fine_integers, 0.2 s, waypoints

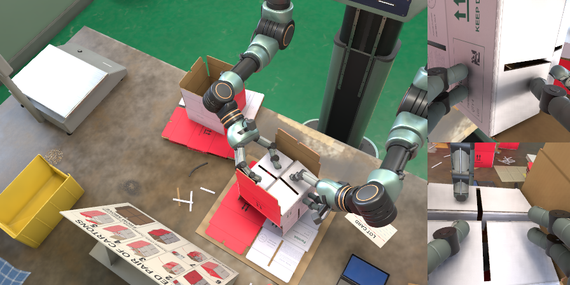R 542 -28 220, 39 84 -39, 92 -31 24, 57, tips 0 -38 146, 12 36 147, -12 36 147. L 524 72 187, -13 -71 -70, -13 -68 72, 60, tips 0 39 146, 12 -38 147, -12 -38 147. Base. Camera 943 203 1151, -37 -36 -85, -55 83 -12
54158,-2822,22032,-17479,-14689,-13737,5662,0,-3770,14580,1151,3590,14658,-1152,3615,14654,52423,7233,18690,23331,-2132,-845,6037,0,3948,14559,1152,-3758,14697,-1151,-3839,14653,0,0,0

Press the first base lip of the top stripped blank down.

53982,-3684,21650,-17685,-14811,-13552,5609,0,-3766,14586,1151,3627,14663,-1151,3645,14666,52434,7122,18259,23370,-2129,-870,5913,0,3842,14559,1151,-3709,14699,-1152,-3831,14656,3,-51,0
